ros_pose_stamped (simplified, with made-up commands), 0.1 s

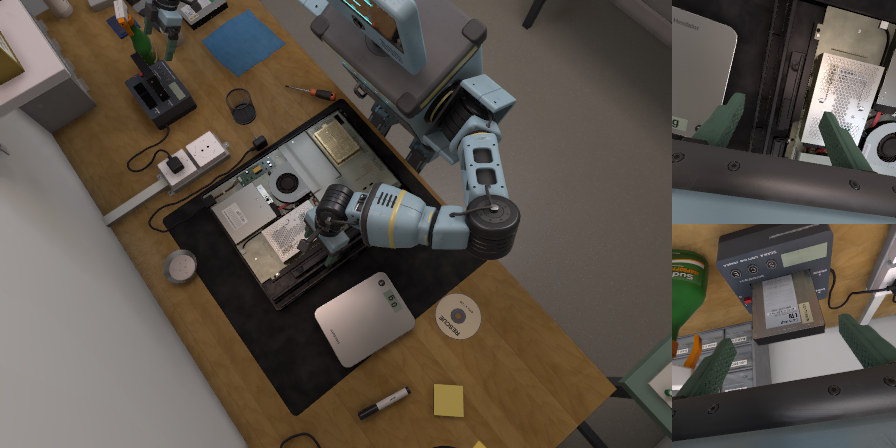R 457 -554 220, 56 -5 -82, 8 100 0, 110. L 510 214 181, 29 -3 -96, -11 -99 0, 80. Base. Camera 652 479 1237, -19 -25 -95, -75 67 -3
right_pose: {position: {x: 0.4575, y: -0.5536, z: 0.2196}, orientation: {x: 0.037, y: 0.954, z: -0.014, w: 0.296}}
right_gripper: {position: 0.1100}
left_pose: {position: {x: 0.5097, y: 0.2136, z: 0.1811}, orientation: {x: 0.988, y: -0.053, z: 0.146, w: 0.005}}
left_gripper: {position: 0.0801}
base: {forward: 0.0000, left: 0.0000, turn_left: 0.000}

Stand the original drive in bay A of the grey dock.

finished: true
